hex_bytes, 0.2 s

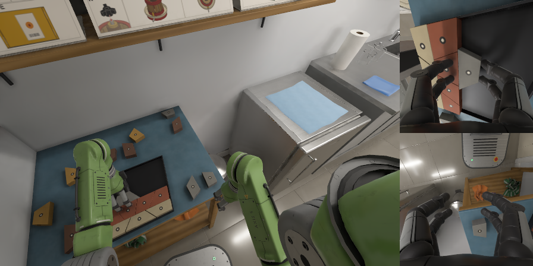R 116 669 209, 0 100 0, -96 0 -28, 60, tips 18 -38 146, 18 38 147, -18 38 147, -18 -38 147. L -294 696 224, 11 97 -22, -43 25 87, 50, tips 19 34 147, 18 -32 146, -18 -32 147, -18 34 147. Base. Camera 734, 0 79 62, 100 0 0

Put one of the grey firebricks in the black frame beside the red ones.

8008008008008008008708008008008008008008008008008008008007F87FA77B7D880E7FE9988007FF8038007EA8008007E4800800802802800800800
